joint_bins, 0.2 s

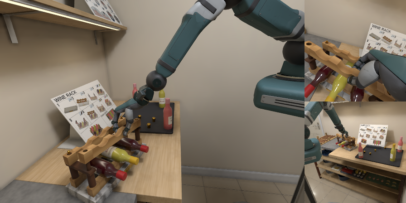R joints -49 52 93 -7 36, 469 524 161, -15 36 -92, 93 37 -1, 17, tips 15 30 124, 20 62 124, 4 62 123. Torso joints 772. Base. Camera 3 772 462, 70 -63 -34, -68 -74 -4

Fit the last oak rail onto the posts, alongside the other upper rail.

128 129 129 126 128 7 128 130 126 128 128 128 128 128 129 128 128 128 128
